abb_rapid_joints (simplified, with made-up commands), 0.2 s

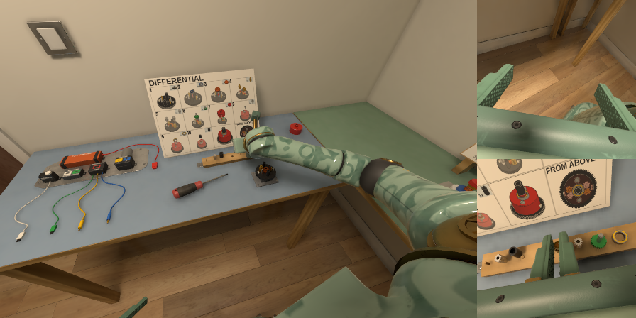R joints 50 46 -52 106 38 -83 -92, 618 -287 883, 76 -15 -64, -20 -98 -1, 8. L joints -16 44 -32 113 82 -19 126, 291 135 698, 45 -73 -52, -82 -57 9, 110. Torso joints 287. Base. Camera 160 -36 1324, 63 -32 -71, -45 -89 0
T_ROB_R: MoveAbsJ [49.9,45.8,-52.3,105.7,38.5,-83.3,-91.8], v10, fine, tool0;
T_ROB_R: g_MoveTo 8.5;
T_ROB_L: MoveAbsJ [-16.1,44.3,-31.5,112.8,82.1,-19.0,125.7], v10, fine, tool0;
T_ROB_L: g_MoveTo 110.0;
Set_torso [286.9];
Set_base [0.0,0.0,0.0];

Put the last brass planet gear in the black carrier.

T_ROB_R: MoveAbsJ [47.0,52.1,-50.3,115.7,41.7,-87.7,-88.0], v300, fine, tool0;
T_ROB_R: g_MoveTo 7.6;
T_ROB_L: MoveAbsJ [-16.1,44.3,-31.5,112.8,82.0,-19.0,125.8], v10, fine, tool0;
Set_base [-0.1,0.0,0.0];
